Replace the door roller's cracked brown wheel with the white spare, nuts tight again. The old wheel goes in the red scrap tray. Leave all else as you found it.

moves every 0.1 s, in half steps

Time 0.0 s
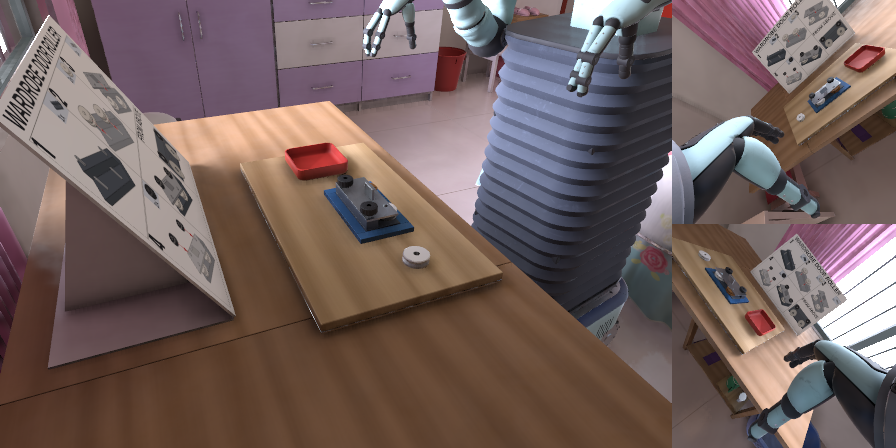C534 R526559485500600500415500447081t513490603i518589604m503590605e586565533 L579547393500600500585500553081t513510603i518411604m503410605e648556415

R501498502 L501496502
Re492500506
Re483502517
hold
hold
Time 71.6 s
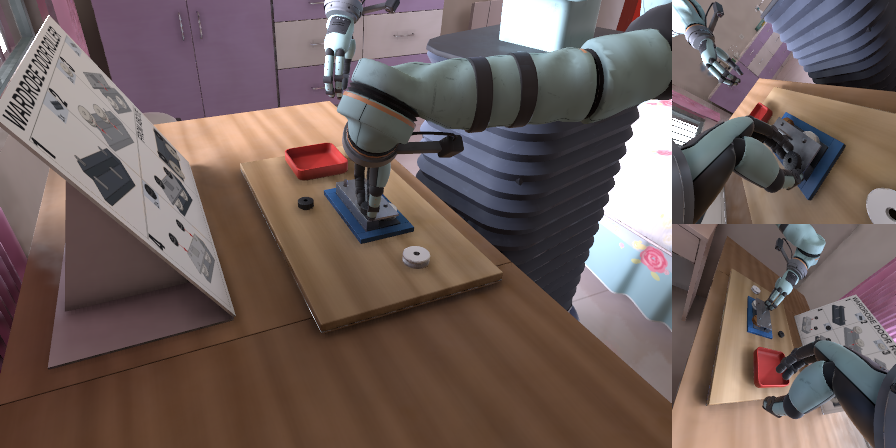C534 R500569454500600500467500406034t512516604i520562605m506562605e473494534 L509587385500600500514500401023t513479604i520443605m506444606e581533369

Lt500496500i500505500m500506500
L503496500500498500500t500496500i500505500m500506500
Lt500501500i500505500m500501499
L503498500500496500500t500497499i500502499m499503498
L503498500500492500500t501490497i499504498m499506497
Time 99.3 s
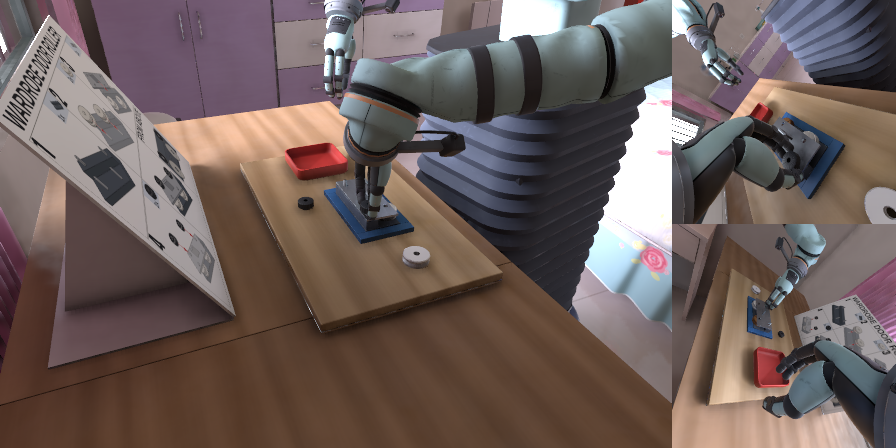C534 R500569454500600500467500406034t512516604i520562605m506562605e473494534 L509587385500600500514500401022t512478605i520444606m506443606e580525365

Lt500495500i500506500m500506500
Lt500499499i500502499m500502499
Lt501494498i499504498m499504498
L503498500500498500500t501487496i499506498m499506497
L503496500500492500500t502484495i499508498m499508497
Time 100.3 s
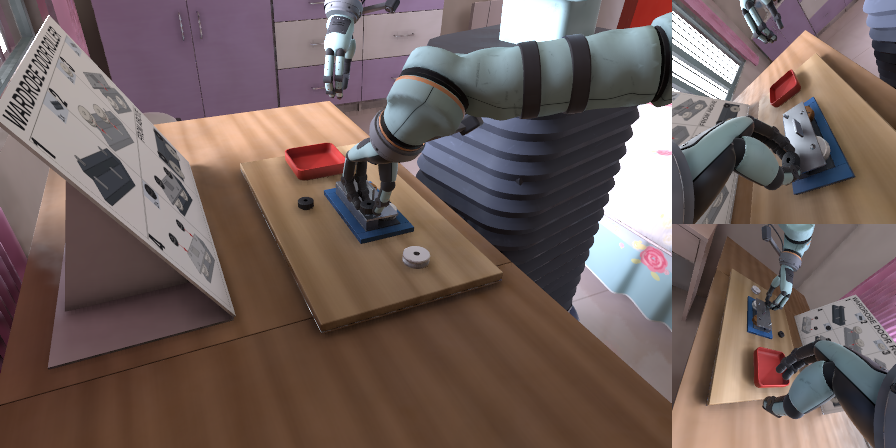C534 R500569454500600500467500406034t512516604i520562605m506562605e473494534 L509587385502600499573498432016t512475604i520447605m506446605e592525359

L503496500501394502500e550502488
L504498502501392502500e542538510
L501498502500388503500
L500496500500384503500
L502496499498384501500
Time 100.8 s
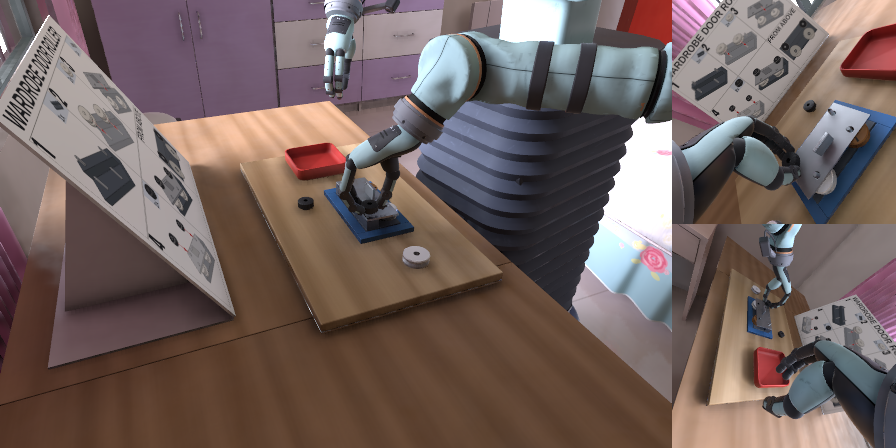C534 R500569454500600500467500406034t512516604i520562605m506562605e473494534 L509587385501600502596498529016t512475604i520447605m505446605e601535363

L502496499498384501500
L502496499496386501500
L502496499494422499500
L503496500496468498500
hold
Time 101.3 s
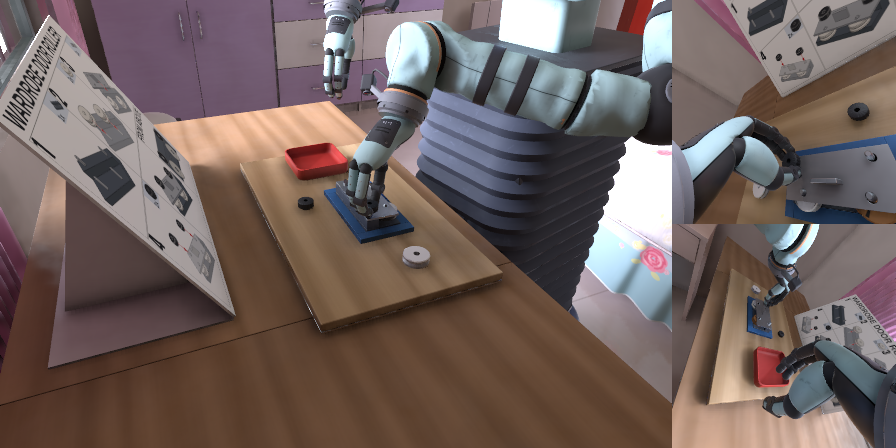C534 R500569454500600500467500406034t512516604i520562605m506562605e473494534 L509586385500600501556499583016t513475604i520448605m505446605e593551380

hold
L503496497498502501500t501487496i499506498m500506498
L503496497498506501500t500494498i500503499m500503499
L503496497497526500500t500501500i500499500m500499500
L503494497500552500500
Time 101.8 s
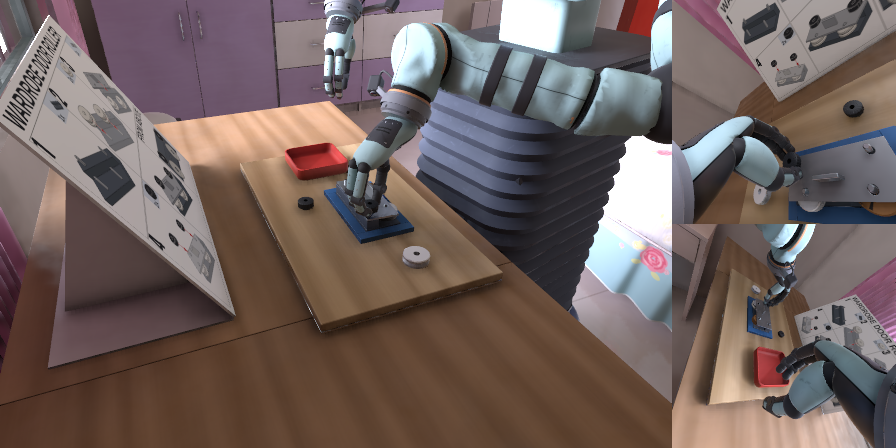C534 R500569454500600500467500406034t512516604i520562605m506562605e473494534 L509586385500600499567501574019t513477604i520447605m505446605e594549378

L503494497500582500500t499501500i500498500m500498500
L502496499500606500500t499501500i500498500m500497500
L503498500502616499500t499503500i500495500m500495500
L504496502502618499500t500504500i500495500m500495500
L503494500503612500500t500503500e482414456
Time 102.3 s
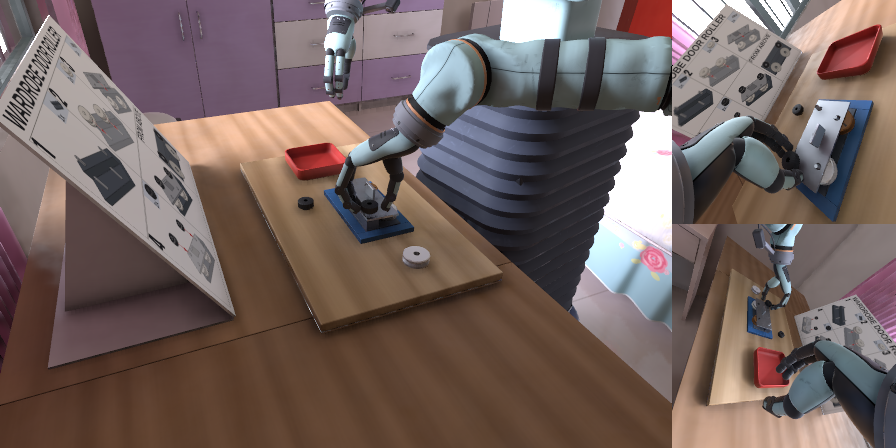C534 R500569454500600500467500406034t512516604i520562605m506562605e473494534 L510587385501600499599499483028t513481604i520441605m505440605e601531360

L500494497503604500500
L498494494503606500500
L499494498503612500500
L500492503504606502500
L500494503504590502500
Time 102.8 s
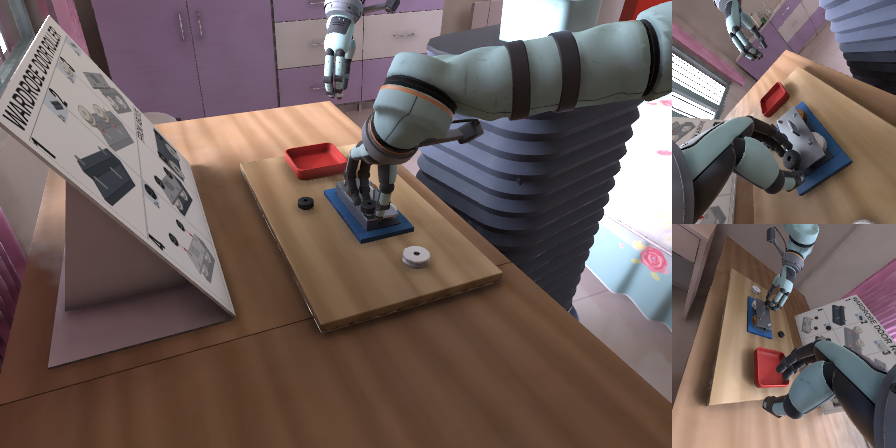C534 R500569454500600501467500406034t512516604i520562605m506562605e473494534 L509586384500600500541500409030t513482604i520440605m505439605e588523360

L500498503503566500500
L500496503500544500500
L503496503500524500500
hold
hold
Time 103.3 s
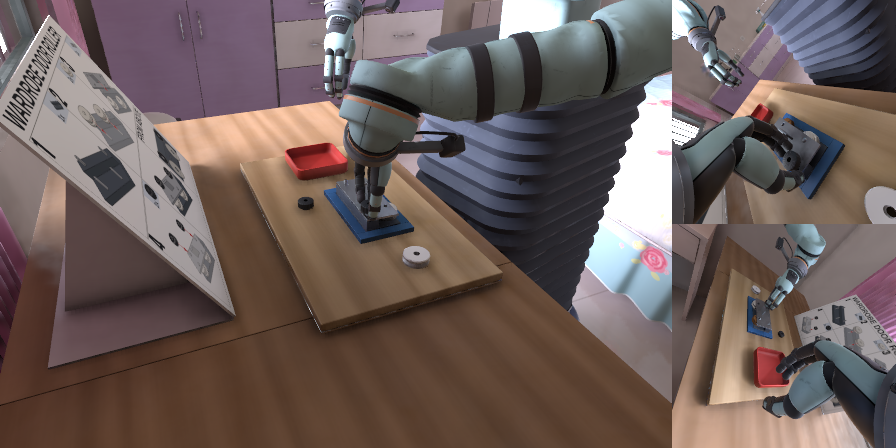C534 R500569454500600500467500406034t512516604i520562605m506562605e473494534 L509586385500600501514501401030t513482604i520440605m505439605e580524364

L501496502497500500500t500499500m500501500
L500496503t500495500i500504500m500505500
L500496503499498498500
Lt500496500i500504500m500505500
Lt500496500i500504500m500505500
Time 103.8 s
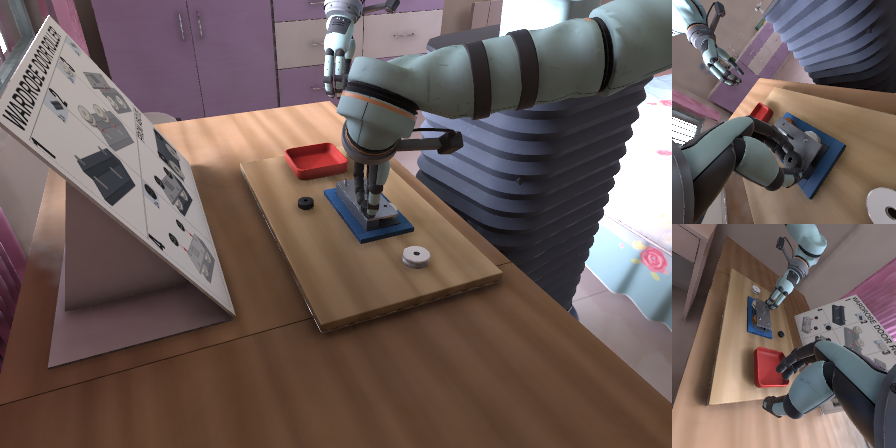C534 R500569454500600500467500406034t512516604i520562605m506562605e473494534 L509586385501600500514500401021t513477604i520444605m505445605e579523364

Lt500499500i500504500m500505500
L503498500500498500500t500501500i500505500m501500500
L503498500500492500500t500495499i500502500m500502499
L503498500500476500500t501488497i499504499m500505498
L503498500500456500500t502483495i499506498m499508497
